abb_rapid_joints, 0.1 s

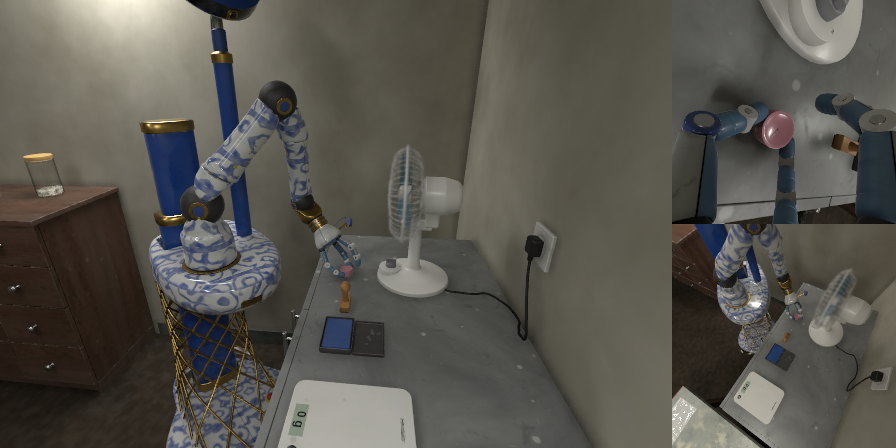R joints -61 35 25 139 75 -54 43, 258 344 827, 67 20 -72, 59 -73 35, 49, tips 0 -26 146, 36 21 147, -24 18 149. Torso joints 495. Camera 954 -238 1350, -73 56 -38, 61 79 -1
MoveAbsJ [-60.8,34.9,25.1,139.0,75.4,-54.4,42.9], vmax, fine, tool0;
g_MoveTo 49.0;
Set_thumb [0.0,-25.8,145.8];
Set_index [35.9,21.4,147.0];
Set_middle [-24.0,17.8,149.0];
Set_torso [495.3];

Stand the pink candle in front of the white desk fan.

MoveAbsJ [-60.8,34.8,25.0,139.1,75.3,-54.3,42.9], vmax, fine, tool0;
g_MoveTo 34.2;
Set_thumb [0.0,-19.8,143.7];
Set_index [36.0,21.4,146.9];
Set_middle [-18.6,11.0,147.0];
